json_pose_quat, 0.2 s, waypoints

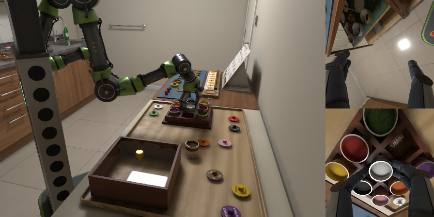R 499 -371 61, 0 0 -100, -100 -3 0, 49, tips 0 -32 145, 12 34 147, -12 33 146. L 308 218 56, 57 0 -82, -82 0 -57, 126, tips 0 75 145, 12 -74 147, -12 -74 147. Base. Camera -215 -1165 510, 52 76 -40, 82 -57 1
{"right": {"position": [0.499, -0.371, 0.061], "rotation": [0.002, 0.719, -0.695, -0.001], "gripper": 0.049, "thumb": [0.000, -0.032, 0.145], "index": [0.012, 0.034, 0.147], "middle": [-0.012, 0.033, 0.146]}, "left": {"position": [0.308, 0.218, 0.056], "rotation": [0.210, -0.674, 0.676, -0.210], "gripper": 0.126, "thumb": [0.000, 0.075, 0.145], "index": [0.012, -0.074, 0.147], "middle": [-0.012, -0.074, 0.147]}, "base": [0.000, 0.000, 0.000]}

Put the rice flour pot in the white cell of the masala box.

{"right": {"position": [0.500, -0.372, 0.064], "index": [0.012, 0.035, 0.147]}}
